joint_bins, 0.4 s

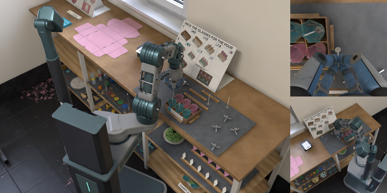R joints 52 -51 10 118 0 52 -23, 490 -131 95, 0 0 -100, 92 38 0, 0, tips 0 -8 158, 8 0 158, 0 8 158, -8 0 157. Torso joints 540. Base. Camera -783 -666 1385, 62 35 -70, 46 -89 -4

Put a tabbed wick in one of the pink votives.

138 121 111 107 128 165 126 0 128 128 128 128 128 128 128 128 128 128 128 128 128 128 128 128
